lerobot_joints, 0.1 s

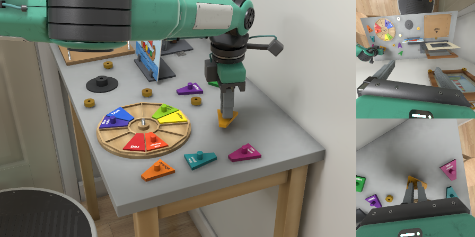R joints 102 40 -117 95 -82 70 52, 623 -237 842, 0 0 -100, -1 -100 0, 11. L joints 138 22 -99 79 -48 107 -120, 516 87 1308, 0 0 -100, 0 100 0, 110. Torso joints 556. Camera 425 -1093 1383, 9 84 -54, 99 -13 -2
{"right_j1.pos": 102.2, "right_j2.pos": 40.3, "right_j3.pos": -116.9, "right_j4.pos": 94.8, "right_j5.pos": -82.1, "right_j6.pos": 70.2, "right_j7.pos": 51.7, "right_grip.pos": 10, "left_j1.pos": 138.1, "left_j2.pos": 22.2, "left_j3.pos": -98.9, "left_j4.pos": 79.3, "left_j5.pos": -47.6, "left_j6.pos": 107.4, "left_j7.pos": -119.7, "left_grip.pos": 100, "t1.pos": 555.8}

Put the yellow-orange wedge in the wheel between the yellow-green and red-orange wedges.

{"right_j1.pos": 104.5, "right_j2.pos": 41.7, "right_j3.pos": -116.7, "right_j4.pos": 97.5, "right_j5.pos": -81.3, "right_j6.pos": 71.8, "right_j7.pos": 61.0, "right_grip.pos": 0, "left_j1.pos": 138.1, "left_j2.pos": 22.2, "left_j3.pos": -98.9, "left_j4.pos": 79.3, "left_j5.pos": -47.6, "left_j6.pos": 107.4, "left_j7.pos": -119.7, "left_grip.pos": 100, "t1.pos": 555.8}
